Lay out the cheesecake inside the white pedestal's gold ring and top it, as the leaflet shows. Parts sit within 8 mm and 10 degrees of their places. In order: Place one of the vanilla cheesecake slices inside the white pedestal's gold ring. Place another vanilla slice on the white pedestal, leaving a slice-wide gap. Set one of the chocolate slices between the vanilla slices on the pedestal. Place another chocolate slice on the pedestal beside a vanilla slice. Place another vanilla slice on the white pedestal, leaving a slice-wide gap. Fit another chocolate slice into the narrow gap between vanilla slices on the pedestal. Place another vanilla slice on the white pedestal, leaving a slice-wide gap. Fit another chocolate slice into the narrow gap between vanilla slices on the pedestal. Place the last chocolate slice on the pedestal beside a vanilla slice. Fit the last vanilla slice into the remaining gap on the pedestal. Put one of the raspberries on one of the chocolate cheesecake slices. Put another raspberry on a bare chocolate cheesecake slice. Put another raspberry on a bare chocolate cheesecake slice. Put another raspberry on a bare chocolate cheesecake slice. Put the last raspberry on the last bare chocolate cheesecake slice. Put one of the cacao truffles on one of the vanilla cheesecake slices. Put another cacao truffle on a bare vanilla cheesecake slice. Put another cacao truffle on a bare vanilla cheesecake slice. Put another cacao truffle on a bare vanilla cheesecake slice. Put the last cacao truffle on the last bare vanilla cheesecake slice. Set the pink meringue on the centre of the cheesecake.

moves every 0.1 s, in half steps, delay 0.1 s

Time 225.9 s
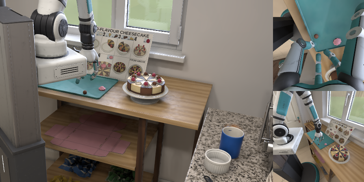C524 R444660640500600500600500500032t500476647i613463629m514519647r486519647l387463629e435503605

R496516498
hold
hold
hold
hold
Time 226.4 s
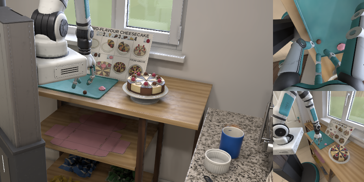C524 R442663640499600500600501500032t500476647i613463629m514519647r486519647l387463629e435504607

R500522498
R502546496
R502554498500500498500
R500548498
R499536496
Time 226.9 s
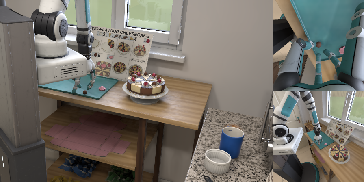C524 R443671640500600500600500500032t500476647i613463629m514519647r486519647l387463629e437510614

R501522496
R500510498
hold
hold
hold
